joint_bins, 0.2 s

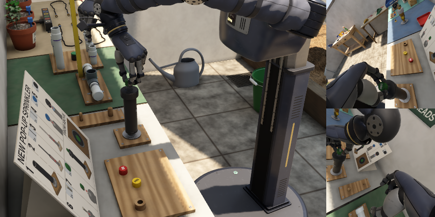R joints 116 60 -109 114 88 -55 26, 526 -207 1056, 0 0 -100, 87 50 0, 40, tips 15 9 125, 15 84 125, 7 44 74, -10 40 66, -21 39 59. L joints 111 -7 -123 68 120 -105 173, 507 20 987, 0 0 -100, 34 -94 0, 16, tips 16 -29 124, 24 -60 125, 6 -60 125, -10 -43 55, -22 -42 51. Torso joints 679. Base. Camera 880 1049 1546, -36 -78 -52, -90 43 -1

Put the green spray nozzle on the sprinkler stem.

128 128 128 128 127 129 129 106 128 128 128 128 128 128 128 128 128 128 128 128 128 128 128 124 133 139 139 107 126 118 4 128 128 128 128 128 128 128 128 128 128 128 128 128 128 128 129 128 128 128
